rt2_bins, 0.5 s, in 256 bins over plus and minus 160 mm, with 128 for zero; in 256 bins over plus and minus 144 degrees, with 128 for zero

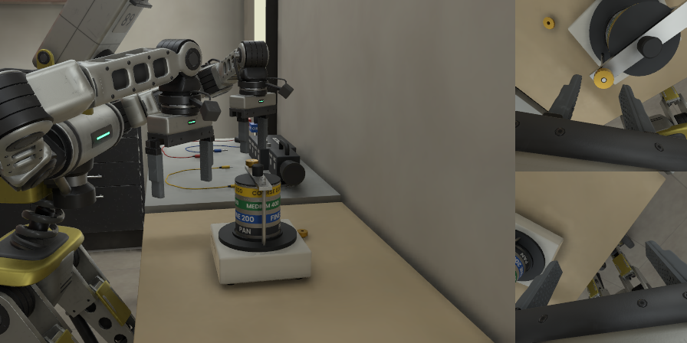R 340 -230 1053, 0 0 -100, -50 -86 0, 110. L 431 107 1047, 0 -1 -100, -60 -80 0, 50. Base. Camera 537 -1068 1298, -8 96 -26, 100 8 0

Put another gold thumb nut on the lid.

0 128 128 128 128 128 128 0 168 163 112 128 128 165 139 128 128 128
